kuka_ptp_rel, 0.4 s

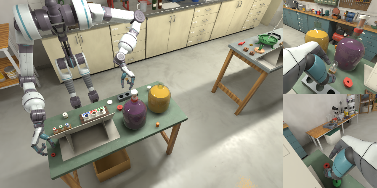R joints 11 22 -6 99 -5 -45 92, 700 -338 48, 60 38 -70, 54 -84 0, 24, tips 21 27 153, 22 89 155, 9 54 93. L joints -9 75 -22 133 -8 -52 139, 481 343 163, 46 -45 -77, -70 -71 -1, 23, tips 21 -27 154, 22 -88 155, 8 -54 93. Torso joints 549. Base. Camera 1442 -16 1185, -60 31 -74, 45 89 1

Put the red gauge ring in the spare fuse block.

R: PTP_REL {A1 1.86, A2 -1.21, A3 -1.08, A4 -4.53, A5 -1.66, A6 2.63, A7 0.85}
L: PTP_REL {A1 -0.16, A2 0.06, A3 0.04, A4 0.06, A5 -0.13, A6 -0.01, A7 0.14}
L: GRIP(23.7)
